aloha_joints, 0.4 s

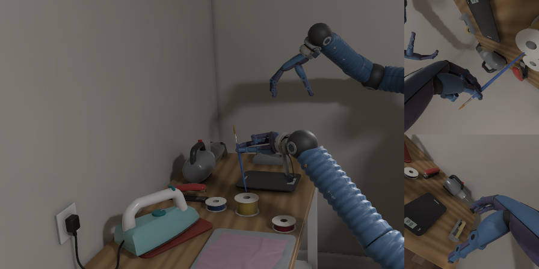R joints 98 37 -62 104 -118 100 -123, 771 -139 318, 0 0 -100, 100 0 0, 116, tips 15 -27 139, 23 111 142, 6 111 142, -11 111 137. L joints 49 38 -23 110 59 -45 -88, 880 237 215, 99 -2 -15, 3 100 7, 5, tips 14 -29 144, 23 -49 142, 7 -48 142, -9 -35 59. Torso joints 230. Camera 507 1638 684, 32 -91 -27, -95 -32 -7
[0.862, 0.671, -0.403, 1.917, 1.029, -0.790, -1.539, 0.04, 0.014, -0.029, 0.144, 0.023, -0.049, 0.142, 0.007, -0.048, 0.142, -0.009, -0.035, 0.059, 1.714, 0.649, -1.078, 1.818, -2.059, 1.737, -2.145, 1.00, 0.015, -0.027, 0.139, 0.023, 0.111, 0.142, 0.006, 0.111, 0.142, -0.011, 0.111, 0.137, 0.230]

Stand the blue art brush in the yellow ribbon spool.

[0.833, 0.670, -0.401, 1.902, 1.060, -0.749, -1.559, 0.00, 0.016, -0.036, 0.144, 0.023, -0.046, 0.141, 0.006, -0.045, 0.141, -0.009, -0.035, 0.059, 1.714, 0.650, -1.078, 1.818, -2.059, 1.737, -2.145, 1.00, 0.015, -0.027, 0.139, 0.023, 0.111, 0.142, 0.006, 0.111, 0.142, -0.011, 0.111, 0.137, 0.230]
